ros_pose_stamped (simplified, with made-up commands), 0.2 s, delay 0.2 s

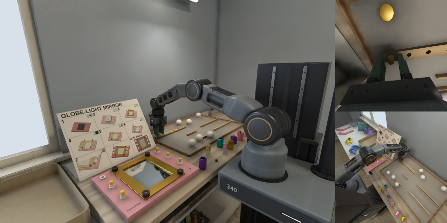R 14 -618 43, 1 0 -100, -100 -1 -1, 32. Base. Camera 686 181 450, -66 -70 -25, -72 69 -3
pose: {position: {x: 0.0143, y: -0.6185, z: 0.0426}, orientation: {x: -0.711, y: 0.704, z: -0.002, w: 0.003}}
gripper: {position: 0.0322}
base: {forward: 0.0000, left: 0.0000, turn_left: 0.000}

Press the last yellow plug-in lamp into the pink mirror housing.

pose: {position: {x: 0.0148, y: -0.6181, z: 0.0330}, orientation: {x: -0.711, y: 0.704, z: -0.002, w: 0.003}}
